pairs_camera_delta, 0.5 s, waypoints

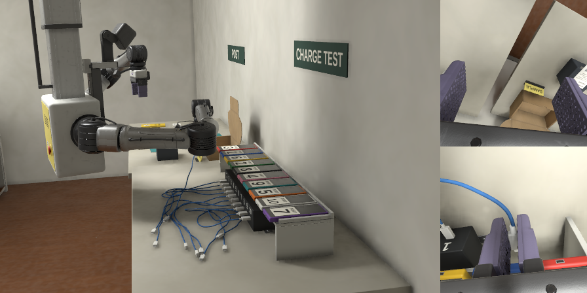R -72 14 2071, 3 98 22, -16 -21 96, 12. L -357 -237 2230, 3 97 23, -41 -20 89, 94. Base. Camera 613, -3 -97 -23

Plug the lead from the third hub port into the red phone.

R: position x=+7 y=-2 z=+12 rotation rx=+0.6 ry=-0.2 rz=-0.4 grip=-12 | L: position x=+0 y=+0 z=+0 rotation rx=-0.1 ry=+0.0 rz=+0.0 | base forward=+0 left=+0 turn_left=+0.0
